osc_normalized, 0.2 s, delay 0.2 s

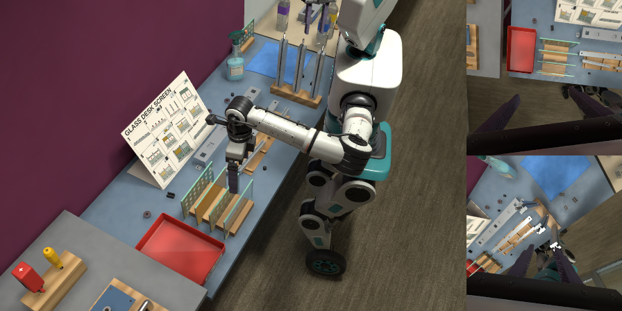R 246 -321 1114, -3 24 -97, -89 -45 -8, 54. L 373 473 1107, 0 0 -100, 0 -100 0, 128. Base. Camera 192 1218 2108, 16 -62 -77, -97 -25 -1

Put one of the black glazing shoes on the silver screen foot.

[-0.011, -0.048, -0.006, 0.012, 0.006, -0.037, 0.16, 0.000, 0.000, 0.000, 0.000, 0.000, 0.000, -1.00, 0.000, 0.000, 0.000]
